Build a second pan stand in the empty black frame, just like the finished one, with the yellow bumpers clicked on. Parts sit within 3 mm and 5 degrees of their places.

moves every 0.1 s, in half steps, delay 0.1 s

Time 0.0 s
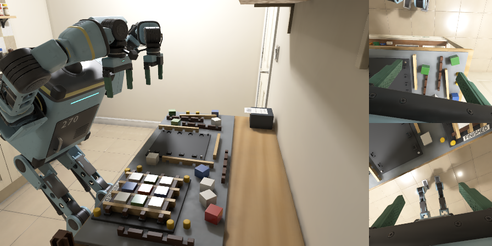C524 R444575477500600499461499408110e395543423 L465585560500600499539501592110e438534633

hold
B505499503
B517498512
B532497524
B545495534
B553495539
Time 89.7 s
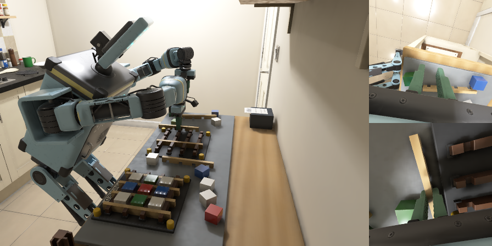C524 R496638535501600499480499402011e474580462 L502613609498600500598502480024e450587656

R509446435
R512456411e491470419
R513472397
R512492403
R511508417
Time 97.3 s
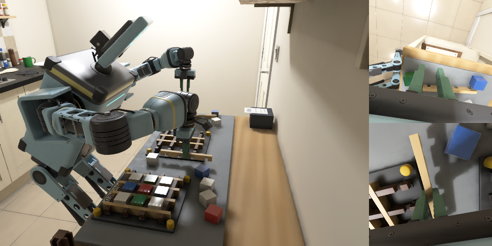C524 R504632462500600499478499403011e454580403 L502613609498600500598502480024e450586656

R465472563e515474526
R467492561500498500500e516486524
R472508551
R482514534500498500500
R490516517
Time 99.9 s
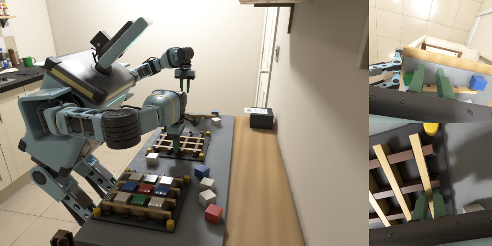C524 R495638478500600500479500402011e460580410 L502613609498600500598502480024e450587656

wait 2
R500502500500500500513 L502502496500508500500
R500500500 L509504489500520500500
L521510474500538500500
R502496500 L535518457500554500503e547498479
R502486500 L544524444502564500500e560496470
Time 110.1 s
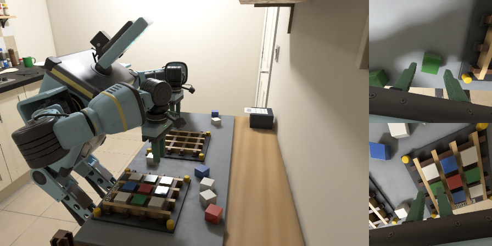C524 R483614424500600499464499407024e422575380 L491629550499600499465499406056e487590626

L498526500
L500520500
L500514500
hold
hold
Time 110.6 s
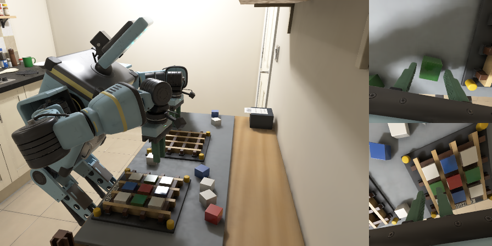C524 R483614424500600499464499407024e422575380 L491635550499600499465499406056e487593626

L500498500500500500460
L500500500500500500460
L500500500500500500460
L500500500500500500461
hold
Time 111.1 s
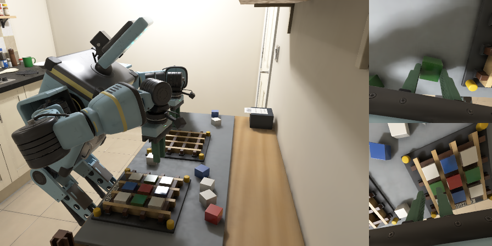C524 R483614424500600499464499407024e422575380 L491635550499600499465499406038e487593626

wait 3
L500486496
L503468486500498500500
L510452465500494500500
L514446441500492500500
L519454418500490500500e539454418
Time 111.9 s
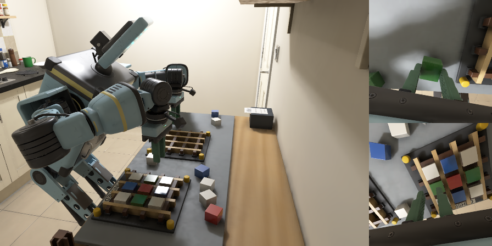C524 R483614424500600499464499407024e422575380 L492629547499600499467499406038e489590622

L522470406500490500500e536450411
L523486402500490498500e530462407
L523496402500490498500
L522504410498490498500
L518514425498490500500
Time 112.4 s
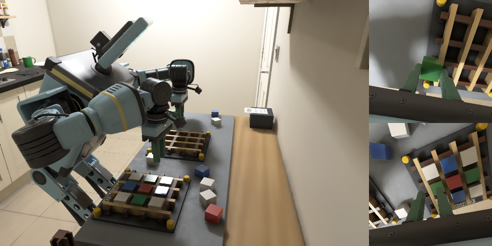C524 R483614424500600499464499407024e422575380 L499622520499600499476499403038e500581593

L511516453
L507516477500496500500
L503512492
L500504498
hold
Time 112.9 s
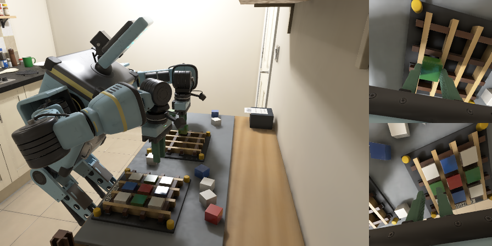C524 R483614424500600499464499407024e422575380 L501626511499600499481499402038e501583587

L500498500
hold
L500502500
L500506500
L500510500
L500510500
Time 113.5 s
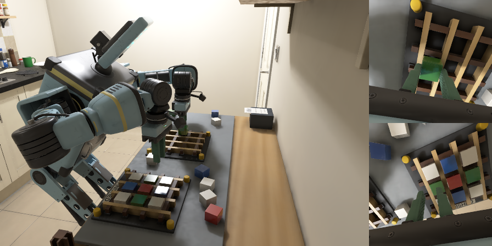C524 R483614424500600499464499407024e422575380 L501626511499600499481499402038e501583587

L500510500
L500510500
L500510500
L500510500
L500510500
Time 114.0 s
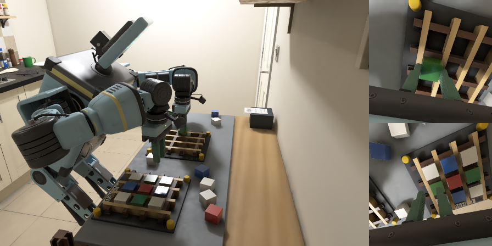C524 R483614424500600499464499407024e422575380 L501629511499600499481499402038e501585587

L500510500
L500508500
L500508500
L500510500
L498510500
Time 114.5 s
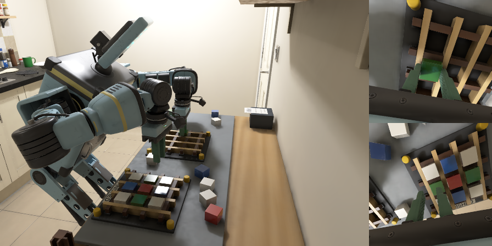C524 R483614424500600499464499407024e422575380 L501632511499600499481499402038e501586587

hold
hold
hold
L500500500500500500510
L500498500500500500505
L500488500
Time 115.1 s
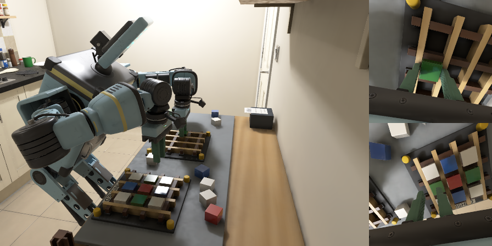C524 R483614424500600499464499407024e422575380 L501633511499600499481499402048e501587587

L500476500e498478498
L502470500e498474498
L506470505500496500500e499484506
L520484520500486500500e498494518
L540492540500476500504
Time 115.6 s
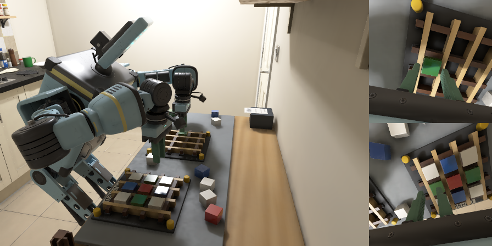C524 R483614423500600499464499407024e422575380 L502627511499600499483499401043e501583587

L564498563500470500500
L580504583500466500510
L591500590500464500500
L593500592500464500513
L593500592500464500500e482496554
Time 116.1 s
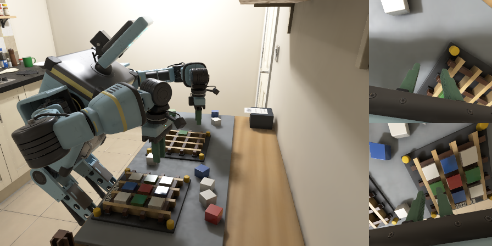C524 R483614424500600499464500407024e422575380 L524627534499600499516499401052e497585605

L591500592500462498500
L580498581500464498500
L564500563500468500500
L540502538500478498500
L518506518500488498500
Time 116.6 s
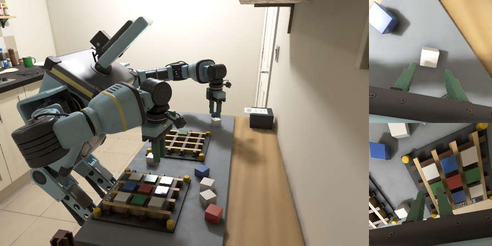C524 R483614424500600499464499407024e422575380 L542627553499600498544499410056e494584612

L505508507
L502510502
L500508500
hold
hold
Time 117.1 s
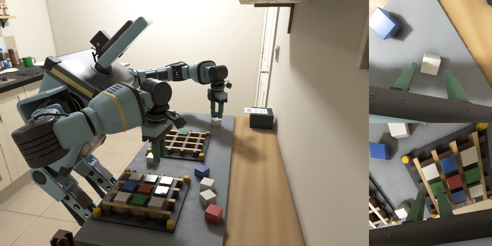C524 R483614424500600499464499407024e422575380 L543629554500600498547499412056e494585613

hold
L500510498502500502500
L500520500
L500526500
L500524500
L498520500
L500512500
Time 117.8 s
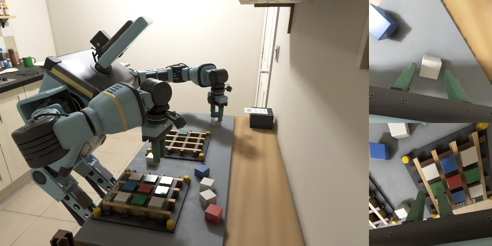C524 R483614424500600499464499407024e422575380 L543633554499600499547500412056e494587613

hold
hold
L500500500500500500460
L500500500500500500460
L500500500500500500460
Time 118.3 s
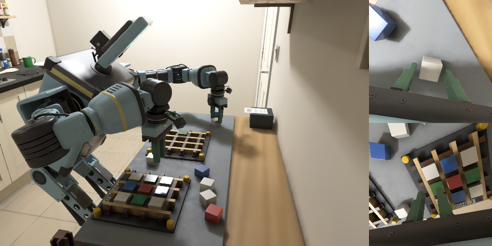C524 R483614424500600499464499407024e422575380 L543635554499600499547500412049e494588613

L500500500500500500460
L500500500500500500490
L500500500500500500490
L500500500500500500490
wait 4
L496486496500504500500
L491468487500508500500
L479450468500516500500e506470483
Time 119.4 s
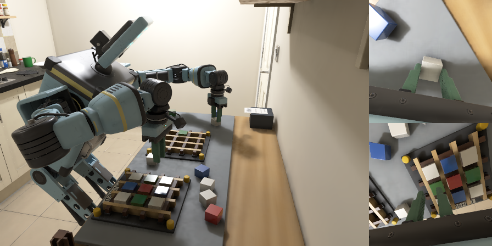C524 R483614424500600499464499407024e422575380 L542633554499600499545500411038e494588613

L465444448502526500500
L453454429500532500500
L445472416500534500500
L441486411500534500500
L439494409500532500500e514488443
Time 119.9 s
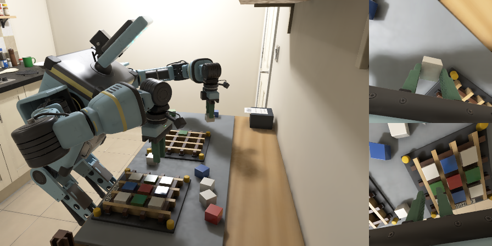C524 R483614424500600499464499407024e422575380 L531622536499600500520500402038e497582605

L441500409500532502500
L443502411500534500500
L446506420500534500500
L455512433500530500500
L473514455498522500500
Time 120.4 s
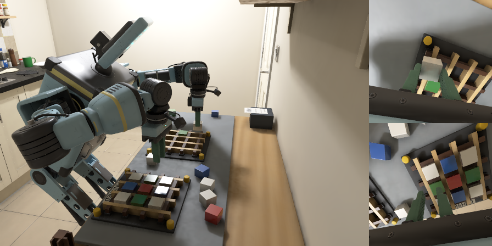C524 R483614423500600499464499407024e422575380 L516623513499600500489500401038e500581588

L486516476498514500500
L495510493
hold
hold
L500500500
L500502500
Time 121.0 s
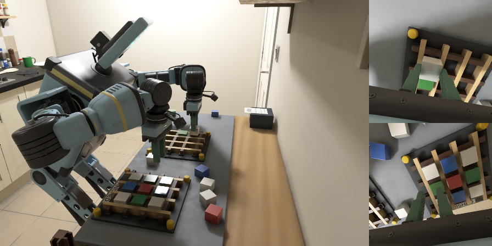C524 R483614424500600499464499407024e422575380 L514625508499600499481499402038e501583583

L502506500498500500500
L502508500
L500510500
L498510500
L500510500e500500500
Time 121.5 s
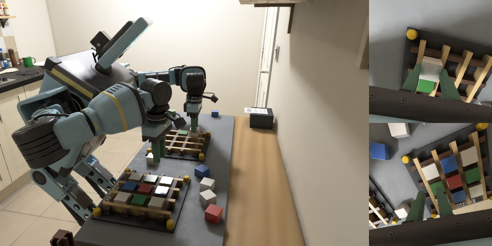C524 R483614424500600499464499407024e422575380 L514627508499600499481498402038e501584583

L500510500e500500500
L500510500e500502502
L500512500e500502504
L500510500e500502504
L500510500e500506500
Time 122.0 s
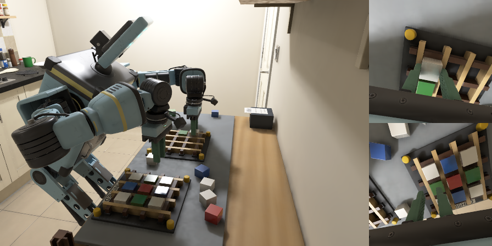C524 R483614424500600499464500407024e422575380 L514630508500600499481498402038e501584584

L500510500
L500510500
L500510502
hold
L500502500
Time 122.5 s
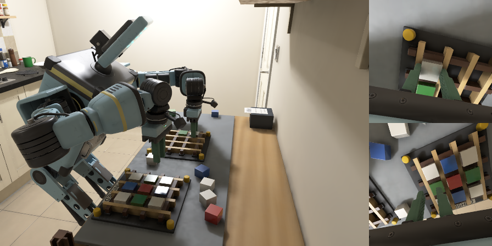C524 R483614424500600499464499407024e422575380 L514633508500600499481499402038e501586584

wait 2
R499500492500504500500 L500502500500500500510
R496500479500510500500 L500500500500500500505
R489500453500518500500
R482500424500526500500 L500496500
R477500397500532500500 L500486498
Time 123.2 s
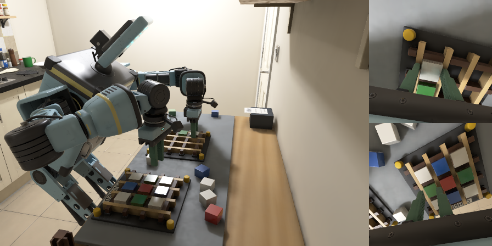C524 R481614416500600499455499411024e418576378 L514633508499600499481499402043e501586584

R474500385500532500500 L500476498
R475500393500532500500 L498472498
R480500409500530500500 L494472495
R486500440498522500500 L484484482
R493500469498514500500 L467496466500500500503
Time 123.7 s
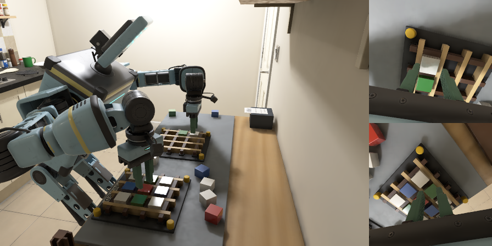C524 R475614389500600500431500427024e404580374 L513627507500600499481498402043e501583583

L449500446
R500500498 L435500431500502500504e497492437
R500500500e500494500 L428500422e494488427
L426500420500500500505
R500498500500500500500 L426498420
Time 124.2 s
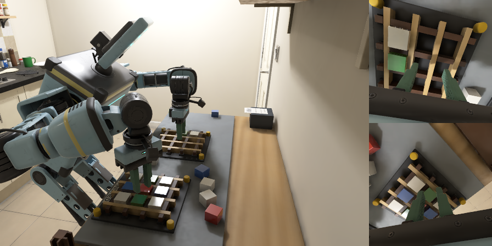C524 R475614387500600499428499430024e402581374 L497626490499600499480499402055e500582569

R500502500 L426502422
L426502422500502500500
L428500422e467492418
L437500433e467492430
L449500446e470494442
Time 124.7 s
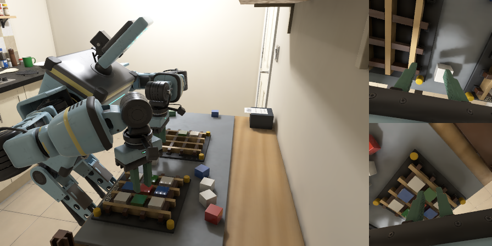C524 R475614387500600499428499430024e402580374 L478626469499600499479499402055e494581546

L469504467e481498468
L486504484
L496510496
L500510498
hold
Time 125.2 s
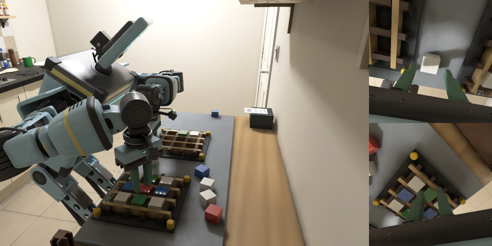C524 R475614387500600499428499430024e402580374 L472628462499600499479499402055e489580537

L500502500
hold
hold
L500510502
L500520502
L500524502500500502500
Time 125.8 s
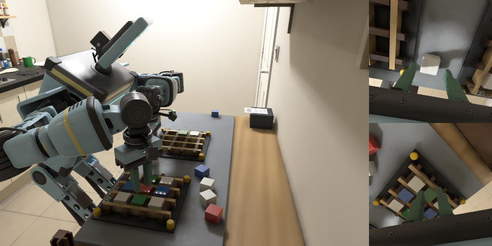C524 R475614387500600499428499430024e402580374 L472630462499600499479499402055e490582537

L500524502
L500520500
L500512500
hold
L500502500
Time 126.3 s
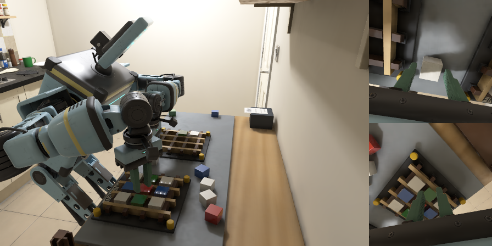C524 R475614387500600499428499430024e402580374 L472634463498600499479499402055e490585538

L500500500500500500460
L500500500500500500460
L500500500500500500460
L500500500500500500461
hold
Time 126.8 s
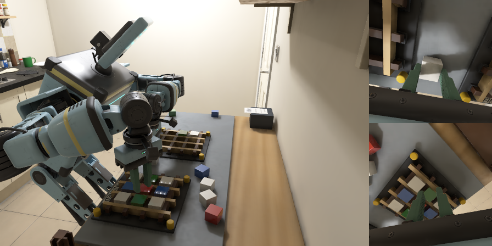C524 R475614387500600499428499430024e402580374 L472635463498600499479499402038e490585538

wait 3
L502486504
L505468511
L515452530
L523444553
L531454570500498500500e529472569
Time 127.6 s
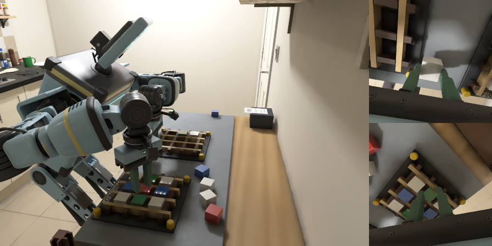C524 R475614387500600499428499430024e402580374 L474627467498600499479499402038e491582541

L536470580
L534492576
L527508565
L518516542
L510516521
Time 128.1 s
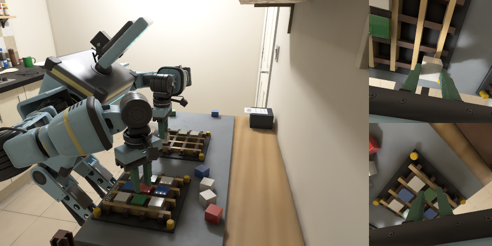C524 R475614387500600499428499430024e402580374 L482624487498600499480498402038e499580562

L503510508
L502504502500498500500
L500500500
hold
hold
L500502498
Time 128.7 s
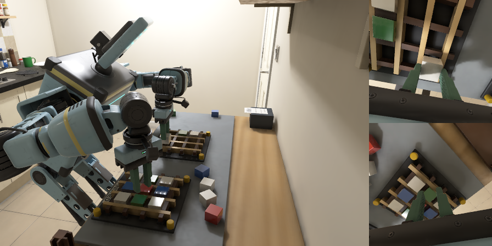C524 R475614387500600499428499430024e402580374 L483625488498600499481499402038e499581563

L500506498
L500508500
L500508500
L500510500
L500510500
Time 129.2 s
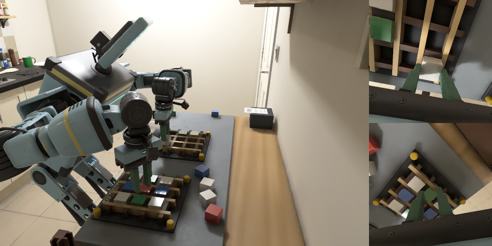C524 R475614387500600499428499430024e402580374 L483627488498600499481499402038e499582563

L500510500
L500510500
L500510500
L500510502
L500510502
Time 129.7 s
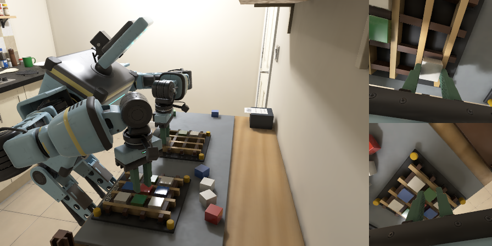C524 R475614387500600499428499430024e402580374 L483630488498600499481499402038e499584563

L500510500
L500510498
L500508500
L500504500
L500502500
